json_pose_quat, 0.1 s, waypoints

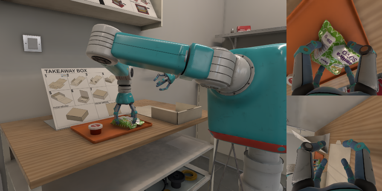R 709 -137 147, 44 76 -49, -53 -22 -82, 60, tips 0 -37 123, 36 0 123, 0 36 123, -37 0 123. L 476 296 33, 1 0 -100, 24 -97 1, 84, tips 0 51 123, 49 0 123, 0 -47 123, -51 0 123. Base. Camera -219 758 275, 76 -63 -16, -64 -77 0
{"right": {"position": [0.709, -0.137, 0.147], "rotation": [0.506, -0.779, 0.369, -0.041], "gripper": 0.060, "thumb": [0.000, -0.037, 0.123], "index": [0.036, 0.000, 0.123], "middle": [0.000, 0.036, 0.123], "ring": [-0.037, 0.000, 0.123]}, "left": {"position": [0.476, 0.296, 0.033], "rotation": [0.002, 0.993, 0.122, 0.005], "gripper": 0.084, "thumb": [0.000, 0.051, 0.123], "index": [0.049, 0.000, 0.123], "middle": [0.000, -0.047, 0.123], "ring": [-0.051, 0.000, 0.123]}, "base": [0.000, 0.000, 0.000]}

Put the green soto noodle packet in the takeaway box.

{"right": {"position": [0.710, -0.137, 0.147], "rotation": [0.503, -0.781, 0.367, -0.043], "gripper": 0.059, "thumb": [0.000, -0.036, 0.123], "middle": [0.000, 0.037, 0.124]}, "left": {"position": [0.476, 0.296, 0.054], "rotation": [0.003, 0.993, 0.122, 0.004], "gripper": 0.078, "thumb": [0.000, 0.046, 0.123], "index": [0.046, 0.000, 0.123], "middle": [0.000, -0.045, 0.123], "ring": [-0.046, 0.000, 0.123]}}
